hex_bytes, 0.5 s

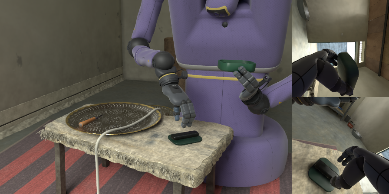R 110 319 857, 1 100 0, 38 -1 -93, 45, tips 17 11 105, 26 71 106, 7 71 106. L 261 153 822, -71 -71 1, 2 -1 100, 71, tips 16 2 106, 26 -85 107, 7 -85 107. Camera 688, 0 27 96, 100 1 0

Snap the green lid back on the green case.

866802A1A8057FB8327C67FA79180980084680B8008137FE800800800800800800514800800800800800800800800800
